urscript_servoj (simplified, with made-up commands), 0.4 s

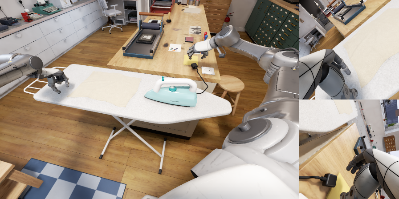R joints 30 84 -40 52 -47 45 77, 641 -737 978, 38 -39 -84, 71 71 0, 58, tips 13 13 133, 25 87 135, 7 88 135, -11 88 131. L joints 82 30 -79 55 98 -47 -12, 839 72 935, -2 2 -100, -65 76 3, 25, tips 14 -22 134, 17 -79 135, 7 -47 80, -10 -43 72. Torso joints 715. Camera 124 -46 1414, 58 -37 -72, -53 -85 0
right: servoj([0.5240, 1.4679, -0.6909, 0.8996, -0.8197, 0.7797, 1.3409])
right: rq_move(112)
right: set_thumb([0.013, 0.013, 0.133])
right: set_index([0.025, 0.087, 0.135])
right: set_middle([0.007, 0.088, 0.135])
right: set_ring([-0.011, 0.088, 0.131])
left: servoj([1.4379, 0.5319, -1.3735, 0.9674, 1.7155, -0.8210, -0.2053])
left: rq_move(194)
left: set_thumb([0.014, -0.022, 0.134])
left: set_index([0.017, -0.079, 0.135])
left: set_middle([0.007, -0.047, 0.080])
left: set_ring([-0.010, -0.043, 0.072])
set_torso([0.715])

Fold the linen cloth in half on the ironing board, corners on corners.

right: servoj([0.5314, 1.4746, -0.6926, 0.9004, -0.8203, 0.7879, 1.3479])
right: rq_move(111)
right: set_thumb([0.013, 0.014, 0.133])
right: set_middle([0.006, 0.088, 0.135])
right: set_ring([-0.011, 0.089, 0.131])
left: rq_move(193)
left: set_thumb([0.015, -0.022, 0.134])
left: set_index([0.016, -0.079, 0.135])
left: set_ring([-0.010, -0.044, 0.071])
